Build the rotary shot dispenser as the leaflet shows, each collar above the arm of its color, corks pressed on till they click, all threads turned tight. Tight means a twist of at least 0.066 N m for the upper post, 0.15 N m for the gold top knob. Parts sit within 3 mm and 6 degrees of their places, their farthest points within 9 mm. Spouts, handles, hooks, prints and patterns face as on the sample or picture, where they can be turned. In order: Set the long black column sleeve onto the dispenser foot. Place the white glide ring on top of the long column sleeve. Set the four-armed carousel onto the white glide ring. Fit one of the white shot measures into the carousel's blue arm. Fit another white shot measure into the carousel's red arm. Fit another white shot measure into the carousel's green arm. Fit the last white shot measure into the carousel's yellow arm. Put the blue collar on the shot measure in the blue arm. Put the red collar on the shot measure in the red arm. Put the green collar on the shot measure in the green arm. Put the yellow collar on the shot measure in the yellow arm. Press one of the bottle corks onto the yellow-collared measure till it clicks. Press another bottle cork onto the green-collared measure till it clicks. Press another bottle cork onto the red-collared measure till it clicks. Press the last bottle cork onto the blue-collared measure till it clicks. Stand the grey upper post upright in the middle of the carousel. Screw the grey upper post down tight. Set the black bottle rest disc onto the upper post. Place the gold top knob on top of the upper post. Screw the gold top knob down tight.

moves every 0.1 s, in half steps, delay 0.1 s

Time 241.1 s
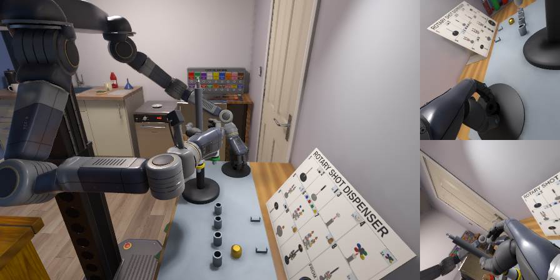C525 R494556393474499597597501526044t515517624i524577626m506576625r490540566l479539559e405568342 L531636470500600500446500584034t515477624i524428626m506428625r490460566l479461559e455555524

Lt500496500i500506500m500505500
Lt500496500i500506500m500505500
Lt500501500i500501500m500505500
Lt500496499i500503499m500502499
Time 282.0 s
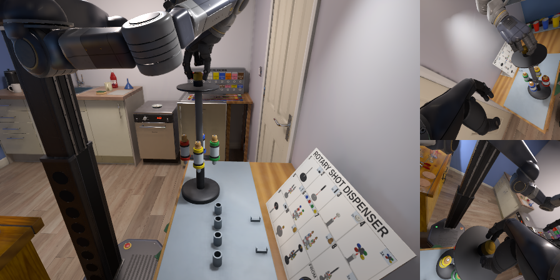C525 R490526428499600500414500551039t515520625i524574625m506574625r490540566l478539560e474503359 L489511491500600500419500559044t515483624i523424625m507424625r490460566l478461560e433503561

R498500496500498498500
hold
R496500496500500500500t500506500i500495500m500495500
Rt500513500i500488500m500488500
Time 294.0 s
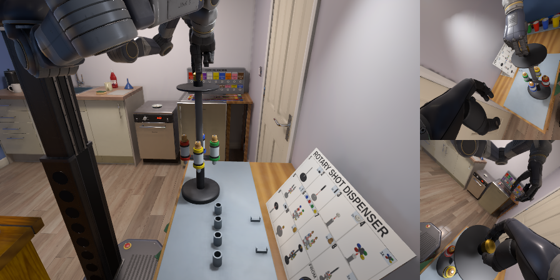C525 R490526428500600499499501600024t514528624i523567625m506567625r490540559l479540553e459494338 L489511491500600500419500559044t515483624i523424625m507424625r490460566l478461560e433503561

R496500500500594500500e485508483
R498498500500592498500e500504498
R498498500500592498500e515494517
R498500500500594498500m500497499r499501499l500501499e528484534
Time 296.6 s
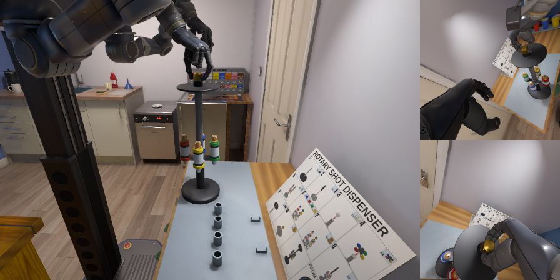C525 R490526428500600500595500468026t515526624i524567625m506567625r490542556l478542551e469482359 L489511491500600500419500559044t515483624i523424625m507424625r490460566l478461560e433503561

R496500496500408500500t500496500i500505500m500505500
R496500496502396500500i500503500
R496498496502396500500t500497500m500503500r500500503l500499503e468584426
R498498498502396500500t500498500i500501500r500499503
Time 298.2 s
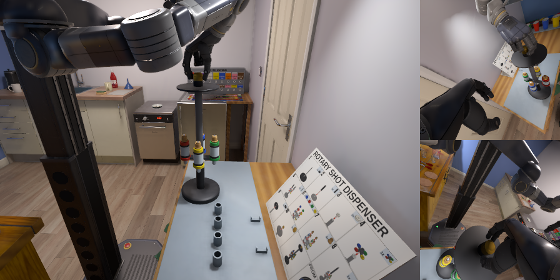C525 R490526428499600499414500551038t515520624i524573625m506573625r490540566l478539559e474501360 L489512491500600500419500559044t515483624i523424625m507424625r490460566l478461560e433503561

R498500494500500498500
Rt500501500i500499500m500499500
R498500498t500510500i500491500m500491500e498492498
Rt500512500i500489500m500489500e498488498
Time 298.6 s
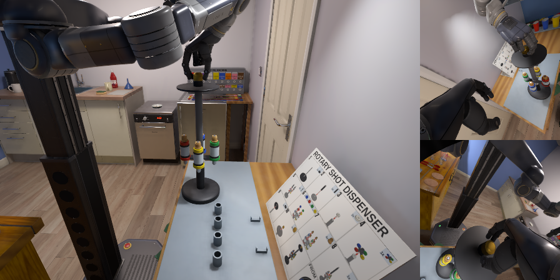C525 R490526428500600500412500548038t515520624i524573625m506573625r490540566l478539559e474500360 L489511491500600500419500559044t515483624i523424625m507424625r490460566l478461560e433503561

R498498500500502500500t500508500i500492500m500493500
Rt500503499i500501500m500500499r500500499e496486496
R498500498500502500500t501508497i499501499m500499498r500500497l501500498
R498500498500504500500t500505498i499501499m500499499
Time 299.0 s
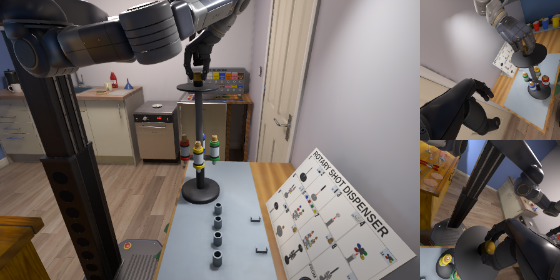C525 R490526428500600500413500549025t515526625i524566625m506567626r490540566l478539559e473497360 L489511491500600500419500559044t515483624i523424625m507424625r490460566l478461560e433503561

R496498498500522500500t500506499i500497500m500496500r500500497l501500497
R496498498500548500500i500497500r500500497e479500455
R496498498500572500500m500496499l500500498
R496500496500590498500r500500497l500500498
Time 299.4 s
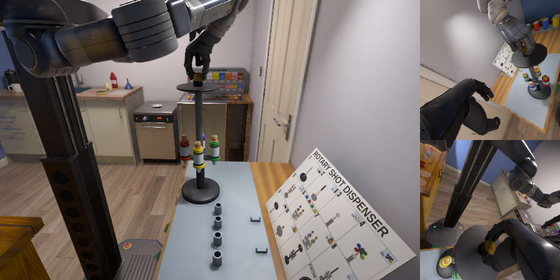C525 R491526428500600499423500564025t515527624i524566625m506567626r490540562l479539556e471497355 L489511491500600500419500559044t515483624i523424625m507424625r490460566l478461560e433503561

R496500496502598498500r500501498l500501498
R498498498502600500500t501507499m500496499r500501498e442480429
R498500498500598500500t501507498i500497499r500501498l500501499e445472443
R498500498500596500500t501508498m499495498l500501498e462496460
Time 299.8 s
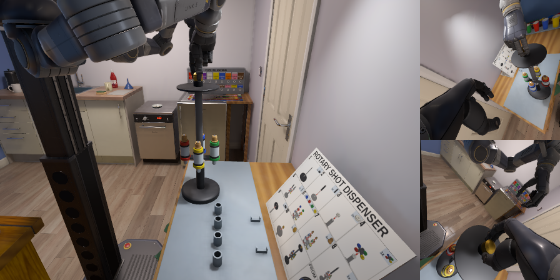C525 R490526428500600500484500599024t514527624i524566625m507567625r490541560l479540554e460495339 L489511491500600500419500559044t515483624i523424625m507424625r490460566l478461560e433503561

R498500498500594500500m499494498r500501498e477504475
R498500498500594500500l500501498e494504492
R498500498500594498500r499501498e509496510
R498500498500594500500i499496499e528496528
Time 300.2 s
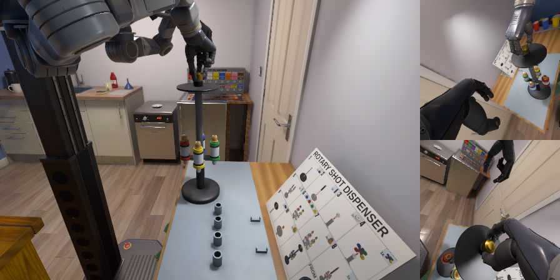C525 R490526428500600499553501585024t515528624i524566625m506567625r490542558l478541552e455494333 L489511491500600500419500559044t515483624i523424625m507424625r490460566l478461560e433503561

R500500496500596500500e541486550
R500500498500600500500e544464564
R500498496500596498500e540454574
R500498496500582498500
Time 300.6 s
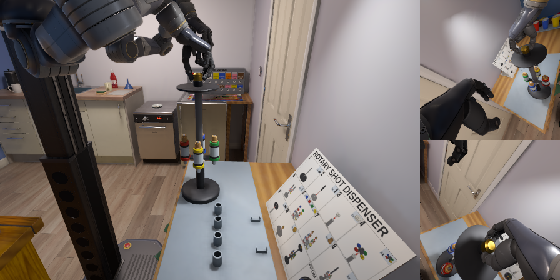C525 R490526428500600500596501529024t516528624i524566625m506567625r490542556l478542551e462490342 L489511491500600500419500559044t515483624i523424625m507424625r490460566l478461560e433503561

R500498496500566500500t500506499i499497500m500496499r500501499
R498498494500550500500t500506499i499498500r500501500
R498498494500538500500t500505499m500497499r500500501l501499501e518498537
R498500494500526500500t500506499
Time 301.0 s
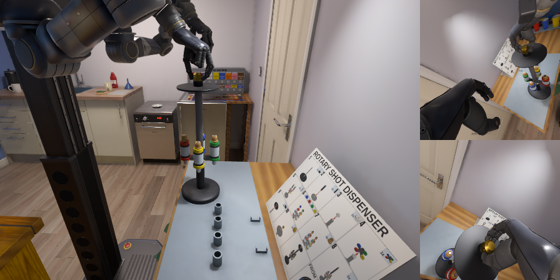C525 R490526428500600500598500478024t516527624i524566625m506566625r490543556l478542551e467482356 L489511491500600500419500559044t515483624i523424625m507424625r490460566l478461560e434503561

R496500496500518500500r500500501e503488516
hold
Rt500508498
Rt500509498i500497499m500497499
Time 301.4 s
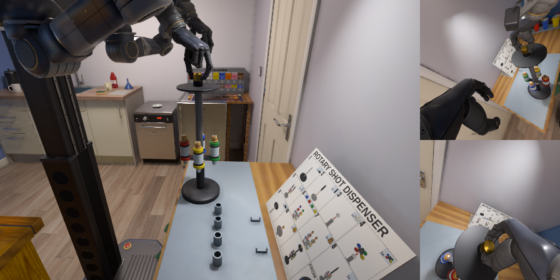C525 R490526428500600500593500464024t515527625i524566625m506566625r490542558l479541552e469481360 L489511491500600500419500559044t515483624i523424625m507424625r490460566l478461560e433503561

Rr500501499l500501499
Rt500505499i500498499m500498499r500500499
Rt500501500i499500500m500499500r500499500l500499500
R498500496500494500500t500498500i499501500m500501500r500500501l500499501
R498500496500484500500t500497500i500503500m500503500
R498500496500466500500t500496500i500504500m500504500
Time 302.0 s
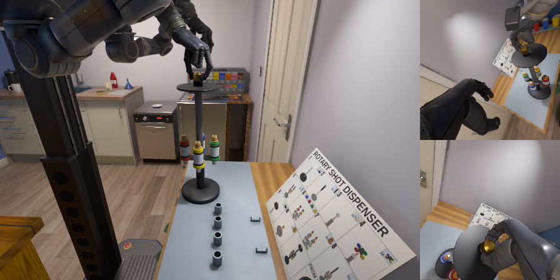C525 R490526428500600500594500466026t516526625i523567625m506567625r490542557l478541552e469481359 L489511491500600500419500559044t515483624i523424625m507424625r490460566l478461560e433503561

R498500496500436500500t499494500i500506500m500506500r500499501l501500501e480530437
R496498496500412500500t499496500i500505500r500500502l501499504
R496498496502404500500m500503500r500497504
R496498498502404500500r500497504e472580435
